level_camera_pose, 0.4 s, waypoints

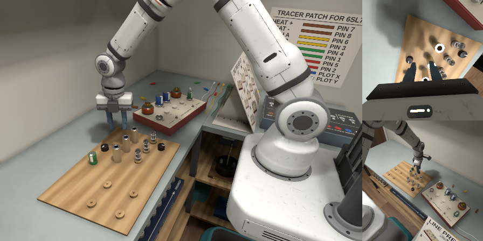R -198 430 646, 1 100 0, 100 -1 7, 35. Base. Camera 537, 3 52 85, 100 -6 0
R450607411501600500600499507035 B500500500

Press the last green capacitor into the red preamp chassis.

R433613389500600500600500507035
